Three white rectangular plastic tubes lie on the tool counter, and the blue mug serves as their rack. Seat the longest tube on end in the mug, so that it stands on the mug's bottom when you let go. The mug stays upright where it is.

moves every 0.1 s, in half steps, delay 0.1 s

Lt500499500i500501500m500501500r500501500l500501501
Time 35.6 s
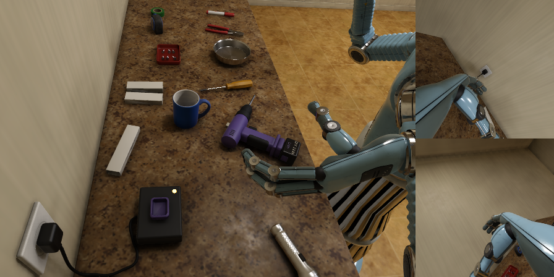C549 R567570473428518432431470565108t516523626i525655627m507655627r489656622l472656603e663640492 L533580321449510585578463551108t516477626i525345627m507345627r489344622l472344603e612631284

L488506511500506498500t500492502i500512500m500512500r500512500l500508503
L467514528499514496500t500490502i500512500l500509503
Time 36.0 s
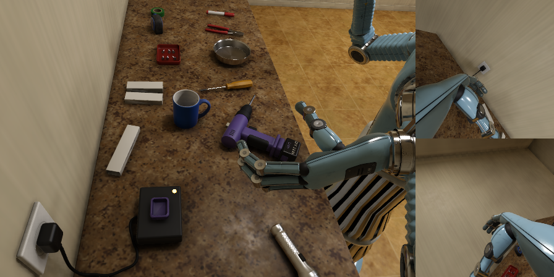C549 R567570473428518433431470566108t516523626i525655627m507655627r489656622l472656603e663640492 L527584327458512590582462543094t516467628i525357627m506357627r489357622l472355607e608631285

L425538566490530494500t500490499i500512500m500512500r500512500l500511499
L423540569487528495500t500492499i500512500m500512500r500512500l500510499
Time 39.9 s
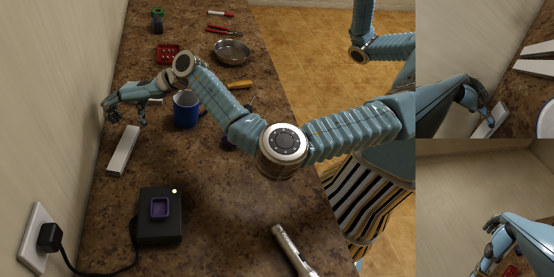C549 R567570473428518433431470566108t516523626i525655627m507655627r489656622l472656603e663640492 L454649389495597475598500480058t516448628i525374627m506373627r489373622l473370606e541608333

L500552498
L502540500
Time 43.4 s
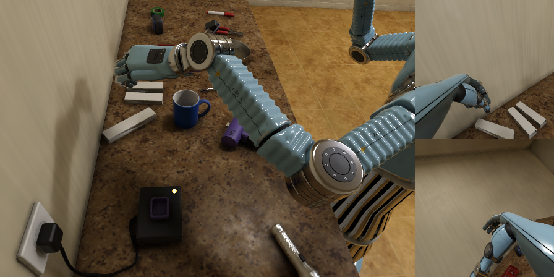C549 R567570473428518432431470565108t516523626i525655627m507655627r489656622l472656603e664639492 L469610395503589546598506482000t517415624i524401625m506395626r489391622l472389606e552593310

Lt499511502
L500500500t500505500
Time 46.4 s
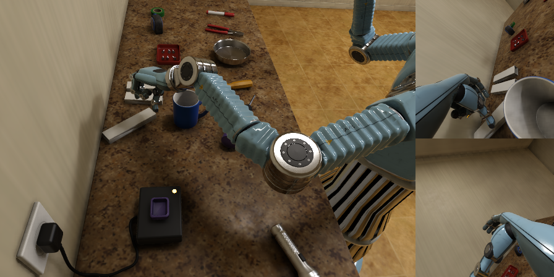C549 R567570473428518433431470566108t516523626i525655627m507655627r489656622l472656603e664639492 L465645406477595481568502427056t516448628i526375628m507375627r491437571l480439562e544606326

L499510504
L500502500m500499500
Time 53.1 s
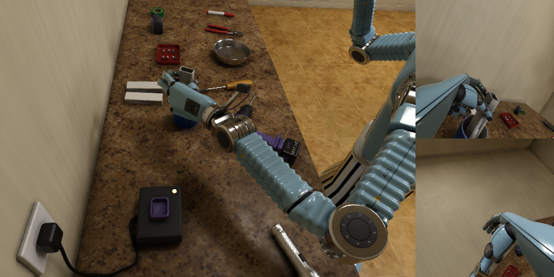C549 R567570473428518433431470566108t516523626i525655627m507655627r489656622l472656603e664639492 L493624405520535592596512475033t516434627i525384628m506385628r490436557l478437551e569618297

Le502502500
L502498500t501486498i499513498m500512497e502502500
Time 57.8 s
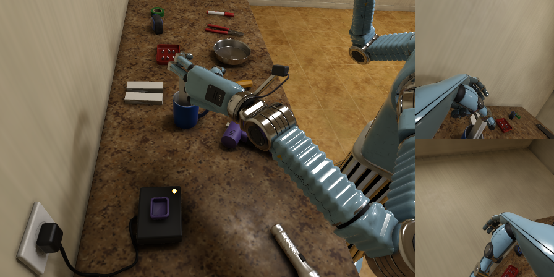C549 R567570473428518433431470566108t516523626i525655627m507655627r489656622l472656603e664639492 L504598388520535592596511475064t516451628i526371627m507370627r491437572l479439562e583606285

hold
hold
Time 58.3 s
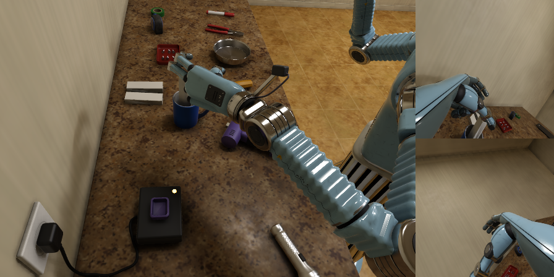C549 R567570473428518433431470566108t516523626i525655627m507655627r489656622l472656603e664639492 L504598388520535592596511475064t516451628i526371627m507370627r491437572l479439562e583606285

done
